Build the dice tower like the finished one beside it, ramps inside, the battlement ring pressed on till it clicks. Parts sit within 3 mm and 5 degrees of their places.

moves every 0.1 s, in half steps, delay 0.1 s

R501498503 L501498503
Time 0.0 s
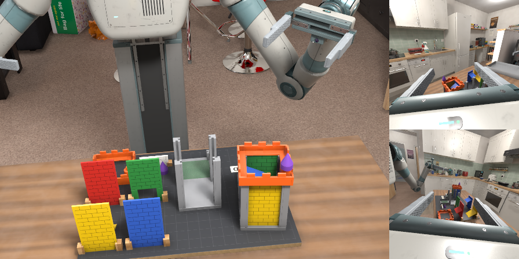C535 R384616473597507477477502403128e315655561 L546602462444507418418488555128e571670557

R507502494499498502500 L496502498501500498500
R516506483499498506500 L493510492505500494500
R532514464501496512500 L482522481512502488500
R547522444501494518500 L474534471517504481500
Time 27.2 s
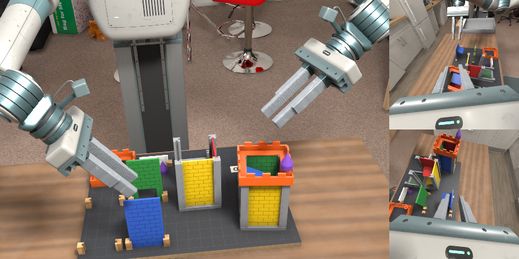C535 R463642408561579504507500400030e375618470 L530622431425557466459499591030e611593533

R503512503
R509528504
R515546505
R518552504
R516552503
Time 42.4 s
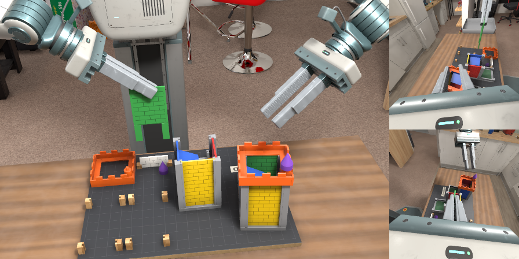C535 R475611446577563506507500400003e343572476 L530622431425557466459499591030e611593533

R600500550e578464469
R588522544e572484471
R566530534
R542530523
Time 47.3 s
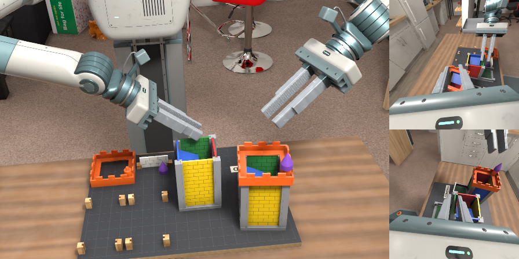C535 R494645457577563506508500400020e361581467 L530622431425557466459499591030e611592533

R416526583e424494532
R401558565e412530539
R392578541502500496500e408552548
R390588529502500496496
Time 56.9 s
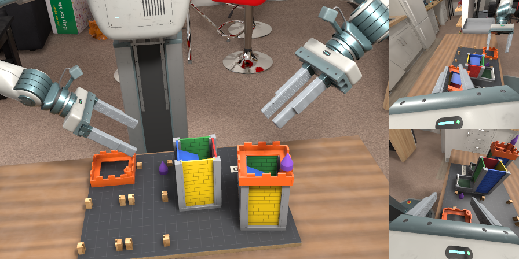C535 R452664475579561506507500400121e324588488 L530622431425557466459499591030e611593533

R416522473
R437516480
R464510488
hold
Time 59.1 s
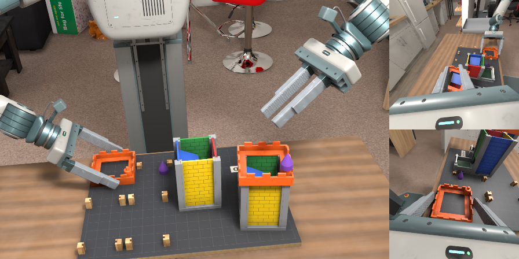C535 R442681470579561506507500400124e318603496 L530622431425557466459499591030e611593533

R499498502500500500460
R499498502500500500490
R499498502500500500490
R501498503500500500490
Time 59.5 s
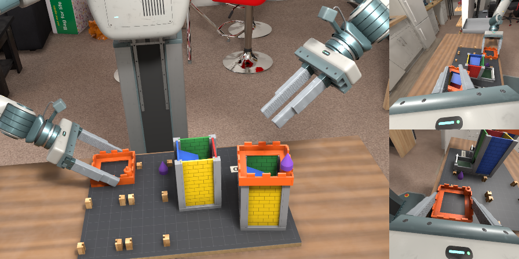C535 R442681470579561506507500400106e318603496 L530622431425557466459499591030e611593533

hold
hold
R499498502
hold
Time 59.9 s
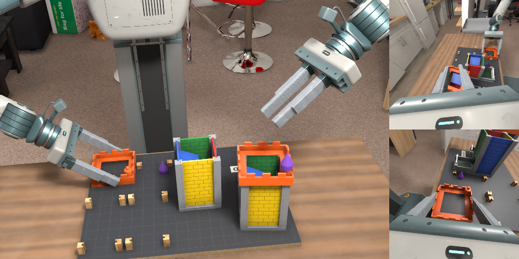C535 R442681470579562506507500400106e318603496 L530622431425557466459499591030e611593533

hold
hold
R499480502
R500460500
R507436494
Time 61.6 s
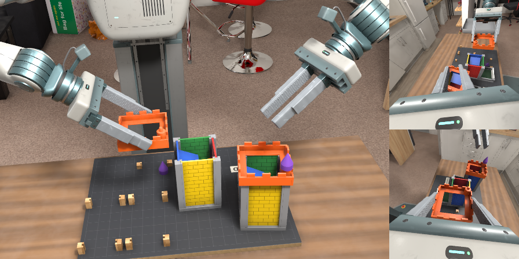C535 R470638449578562507508501400106e340579477 L530622431425557466459499591030e611592533

R622512483e615504449 Le496500494
R596514491e596506462
R570516495 Le496512494
R539506496
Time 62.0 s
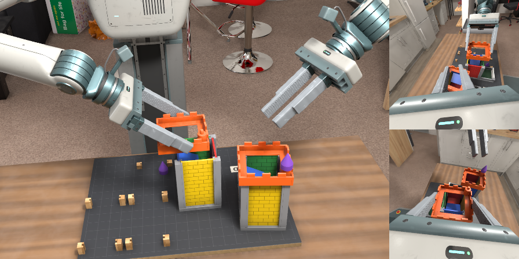C535 R491640446578562507508500400106e359578468 L530622431425557466459499591030e611592533

R518502499
hold
hold
hold
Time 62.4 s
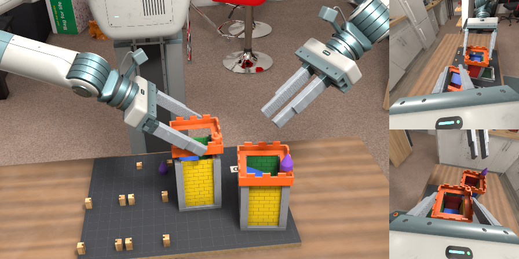C535 R496641445579562506508500400106e364578466 L530622431425557466459499591030e611593533

hold
R498500504
R497504503
R497508503
R497510503
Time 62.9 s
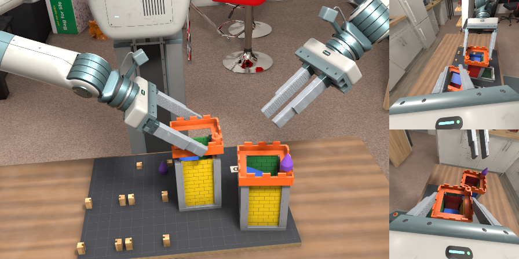C535 R496641445579562506508500400106e364578466 L530622431425557466459499591030e611593533

R497512503
R498512504
R498514504
R499514502
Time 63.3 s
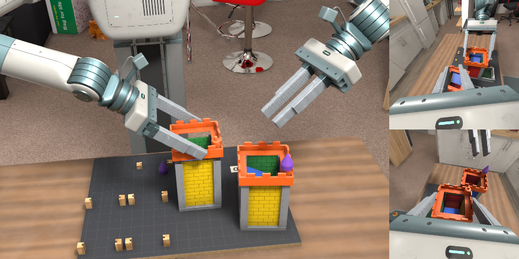C535 R496643445579561506508500400106e364579466 L530622431425557466459499591030e611593533

R497514501
R497514501
R497512503
R498512504
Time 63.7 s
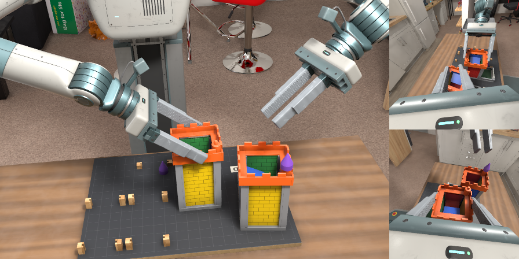C535 R496646445579562506508500400106e365581466 L530622431425557466459499591030e611593533

hold
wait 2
R499504502
R499510502
R499514502
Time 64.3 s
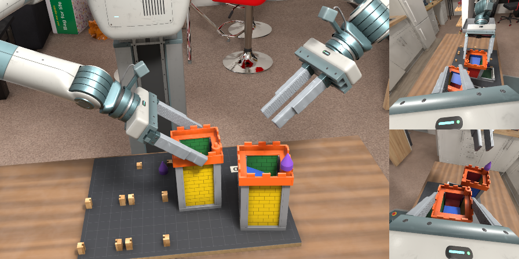C535 R496647445579561506508500400106e365582466 L530622431425557466459499591030e611593533

R499518502
R499524502
R499528502
hold
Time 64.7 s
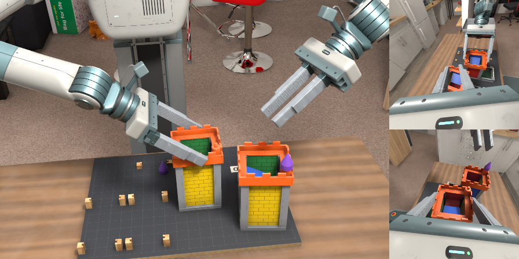C535 R496648445579561506508500400106e365583466 L530622431425557466459499591030e611593533

R499528502500500500500
hold
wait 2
R499520502
R498512504
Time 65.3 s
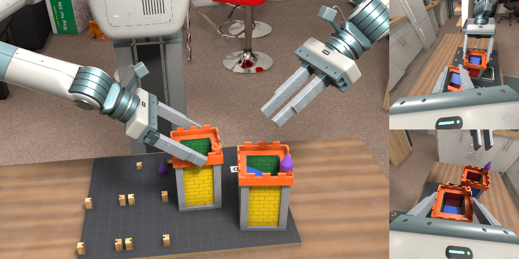C535 R496648445579561506508500400106e365584466 L530622431425557466459499591030e611593532

R498506504
R498500504
R498498504
R498498504500500500518
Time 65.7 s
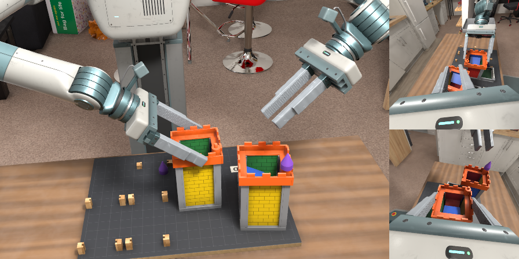C535 R496648445579561506508500400106e365583466 L530622431425557466459499591030e611593532

hold
hold
hold
hold
hold
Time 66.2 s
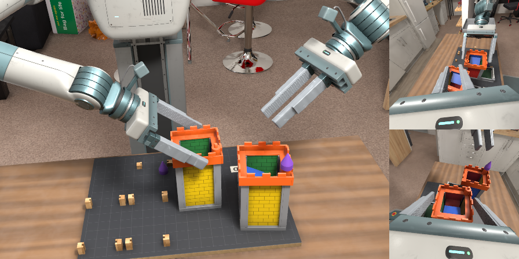C535 R496648445579561506508500400124e365583466 L530622431425557466459499591030e611593533

R493482501
R487464501
R480438500
R471422500
R462414492500498500500
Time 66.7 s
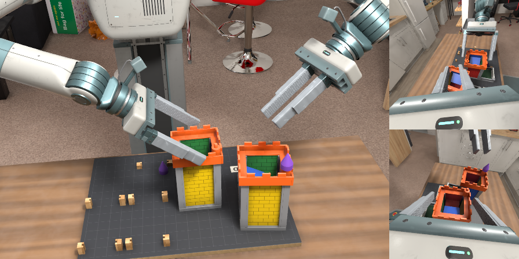C535 R495643445579561506508500400124e363580467 L530622431425557466459499591030e611593533

R449420486500494500500
R430442486501486498500
R409468498501478498500
R396488530501474498500
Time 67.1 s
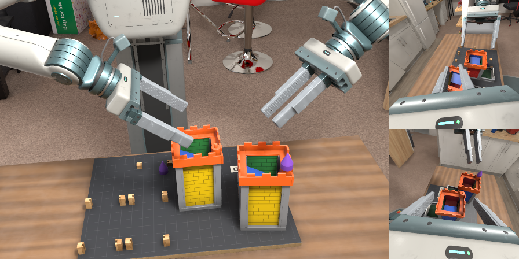C535 R488631443579561508510500401124e356576469 L530622431425557466459499591030e611593533

R396500565501472498471e422532537
R407524590501470498500e428532538
R423550597501468498460e447546531
R453584584501466498471
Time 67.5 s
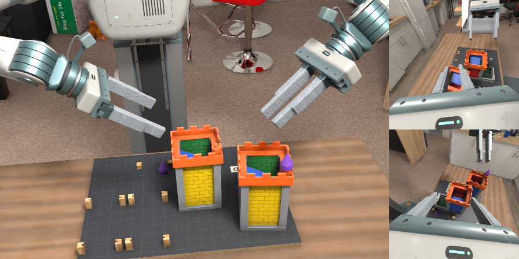C535 R469631452577560521527500404083e341584476 L529622431425557466459499591030e611593533

R479608565501468498460
R503624547501470498472
R514630537500472500500
R516624532500474500500e552580486
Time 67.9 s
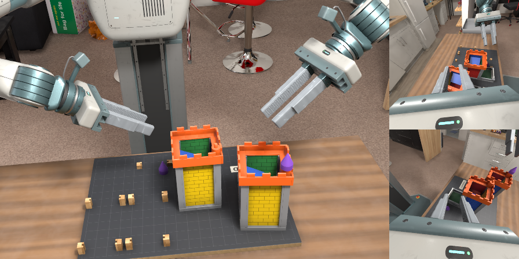C535 R466646461573560533542500409038e341594477 L530622431425557466459499591030e611593533

R515612529500478500500e551570488
R512588523500484500500
R508564517500488500500
R503536508
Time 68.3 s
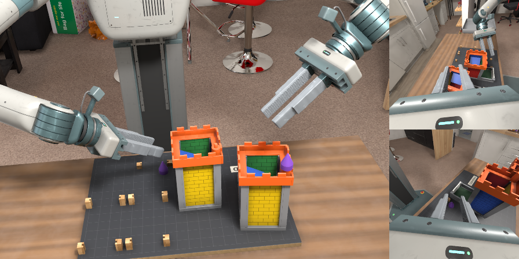C535 R468665466568559543554500416038e349606475 L530622431425557466459499591030e611593533

hold
R498504504
R498500504
hold
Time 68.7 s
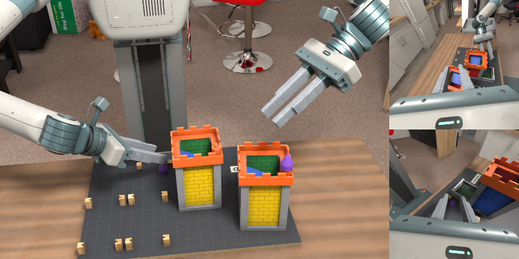C535 R469670467567559545556500417038e351609475 L530622431425557466459499591030e611593533

hold
R502512505
R506528507
R510546511
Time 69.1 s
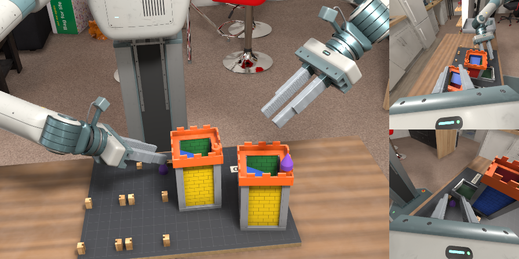C535 R469670467567559545556500417038e351609475 L530622431425557466459499591030e611593533

R512552512
R513550510
R511544509
R507530508
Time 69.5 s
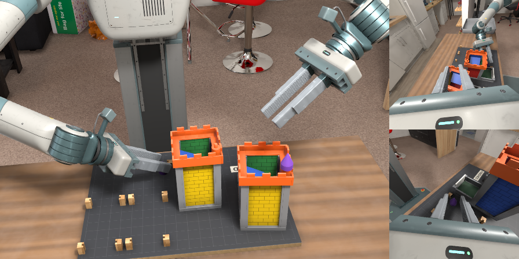C535 R471679469567559545556500417038e353614476 L530622431425557466459499591030e611593533

hold
hold
R499498502500500500462
hold
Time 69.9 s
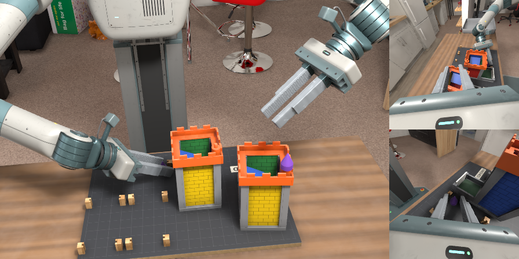C535 R472682469567559545556500417023e355617476 L530622431425557466459499591030e611593533

hold
R497498501
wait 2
R499482502
R499462502
R499436502e494458489
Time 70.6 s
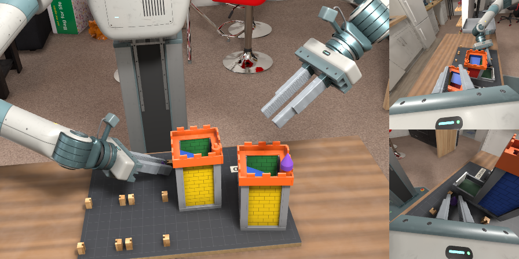C535 R472682469567559545556501417023e355617476 L530622431425557466459499591030e611593533

R497418503
R497396503
R497378503500498500500
R499366502
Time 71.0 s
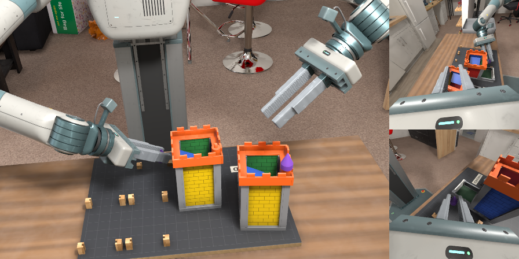C535 R472670469567559545556500417023e352609474 L530622431425557466459499591030e611593533

R499362502
R503362497e496426489
R511364490e506424487
R532382468e537438477
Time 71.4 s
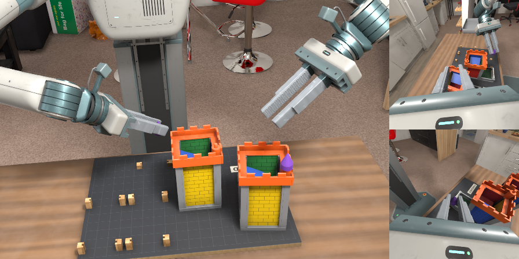C535 R472648469566560545556500417023e350597473 L530622431425557466459499591030e611593533

R555404446e567456469
R578440425e601476460
R590468411e616494462
R595492407e630502464
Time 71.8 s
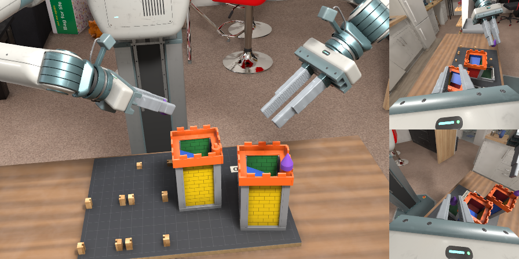C535 R480632462566559546557501418023e359588468 L530622431425557466458499591030e611593533

R595504407
R588510412
R579514422
R563514438
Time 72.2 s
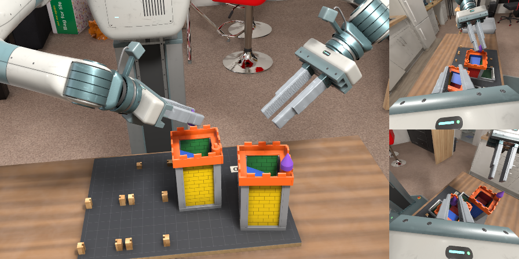C535 R495631447566559547557501418023e380588463 L530622431425557466459499591030e611593533

R545512454498502499500
R525508474
hold
hold
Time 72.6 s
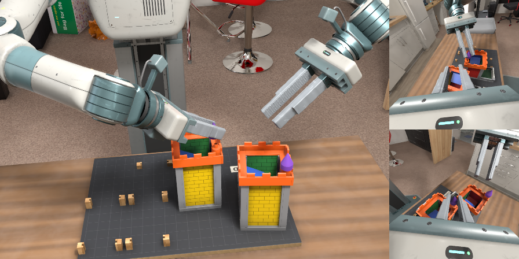C535 R505633438566559546557501418023e395590462 L530622431425557466459499591030e611593533

hold
hold
hold
R497500501
R497504501
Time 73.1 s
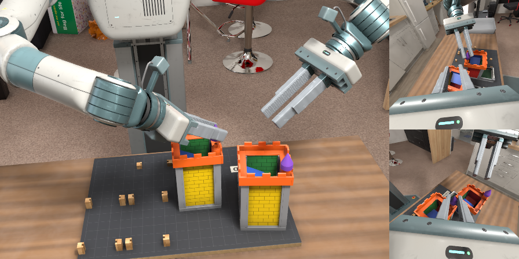C535 R505633437566559546557500418023e396590462 L530622431425557466459499591030e611593533

R497508501
R498510504
R498512504
R498512504
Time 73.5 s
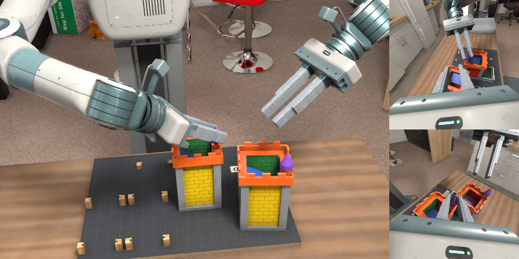C535 R505635437566559546557500418023e396591463 L530622431425557466459499591030e611593533

R497514503
R497514503
R497514503
R497512501
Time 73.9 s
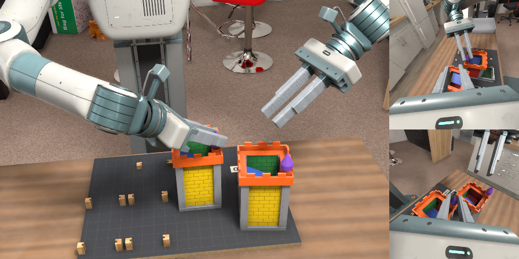C535 R505637437566559546557500418023e396592463 L530622431425557466459499591030e611593533

R497508501498502499500
hold
hold
R497498503500500500500
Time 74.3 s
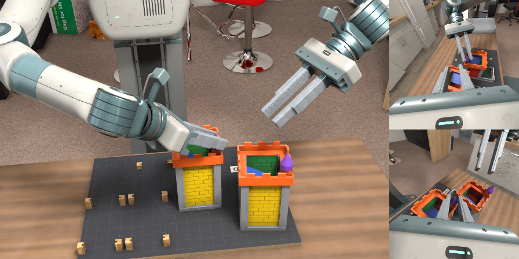C535 R505639437567559545556500417023e396593463 L530622431425557466459499591030e611593533

hold
hold
R499498502500500500517
hold
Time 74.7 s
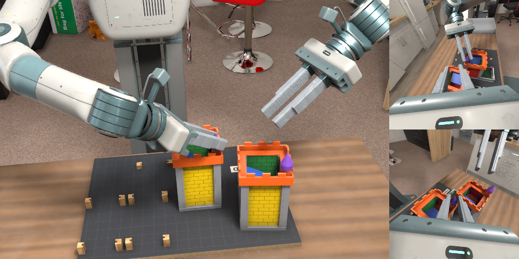C535 R505639437567559545556500417024e396593463 L530622431425557466459499591030e611593533

R498498504
hold
hold
hold
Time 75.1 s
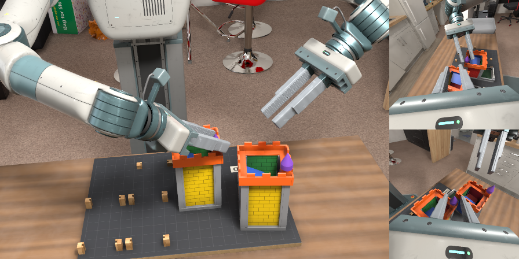C535 R505639437567559545556500417040e396593463 L530622431425557466459499591030e611593533

R488482497
R480466491
R467442481
R456424476
R446410469
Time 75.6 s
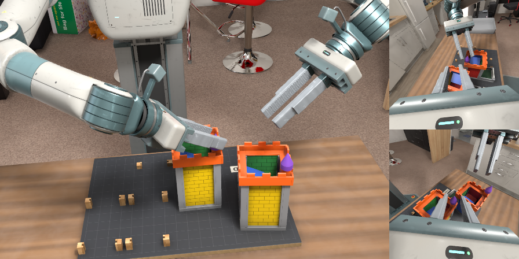C535 R503635436567559545556500417040e394591463 L530622431425557466459499591030e611593533

R438402463
R436400462e494442499 Le496504494
R438404463500500500520e500446500
R448420470e504454502
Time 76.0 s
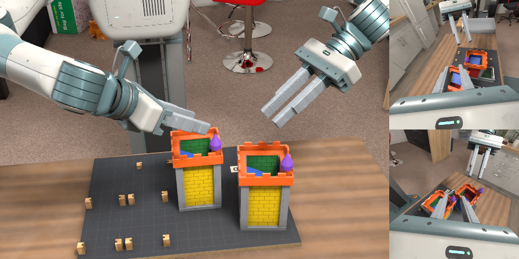C535 R494621429567559545556500417040e391583462 L530622431425557466459499591030e611593533

R459440479e509468500
R476464489e511482500 Le498500495
Re513492499
hold
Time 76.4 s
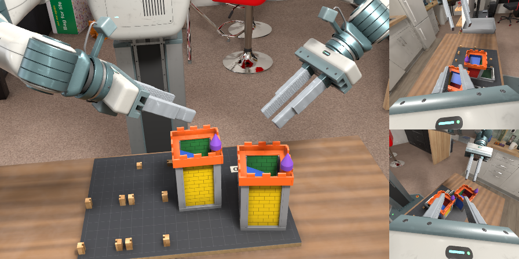C535 R487610425567559545556500417060e390576462 L530622431425557466459499591030e611593533

hold
hold
hold
hold
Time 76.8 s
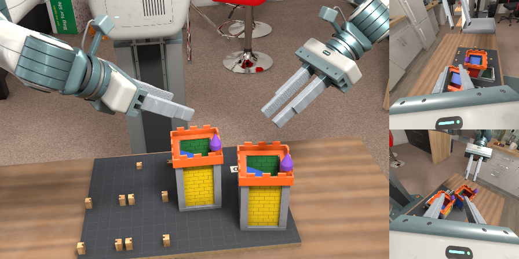C535 R487609424567559545556500417060e390576462 L530622431425557466459499591030e611593533

hold
hold
hold
hold
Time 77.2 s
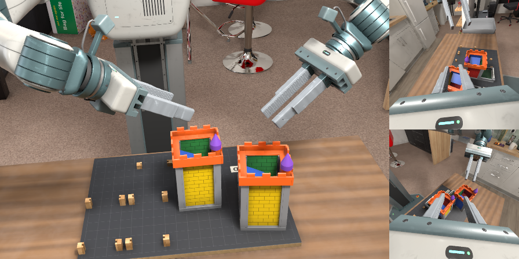C535 R487609424567559545556500417060e390576462 L530622431425557466459499591030e611593533

done
